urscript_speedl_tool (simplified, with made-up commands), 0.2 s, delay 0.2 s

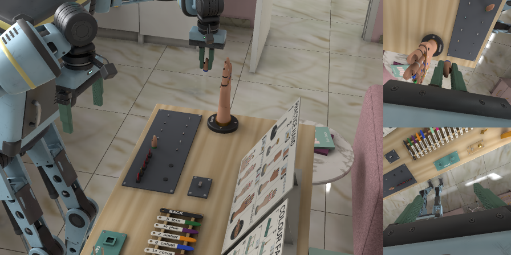R -212 671 1036, 0 100 0, -39 0 -92, 110. L 76 865 1645, -1 100 0, -98 -1 21, 16. Base. Camera 1100, 2 56 83, 100 -3 0

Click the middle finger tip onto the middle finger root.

right: speedl(in_tool([0.000, 0.000, 0.000, 0.00, 0.00, 0.00]), a=5)
right: rq_move(0)
left: speedl(in_tool([-0.073, -0.123, -0.113, 0.01, -0.02, -0.04]), a=5)
left: rq_move(255)
set_base([0.000, 0.000, 0.00])
